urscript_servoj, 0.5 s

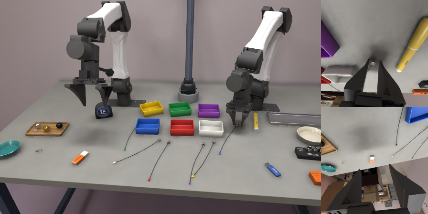R joints -5 -14 111 58 90 -2, 330 -322 950, 42 -3 -91, 5 100 -1, 75. L joints 34 -23 147 40 95 13, 213 202 814, 28 -9 -96, 34 94 1, 27. Camera 1033 8 1361, -85 -12 -51, -12 99 -3
servoj([-0.0789, -0.2397, 1.9353, 1.0104, 1.5664, -0.0262]) # right
rq_move(0) # right
servoj([0.5899, -0.3958, 2.5641, 0.6901, 1.6494, 0.2306]) # left
rq_move(163) # left

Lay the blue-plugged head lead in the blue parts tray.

servoj([0.5905, -0.3955, 2.5657, 0.6819, 1.6397, 0.2293]) # left
rq_move(255) # left
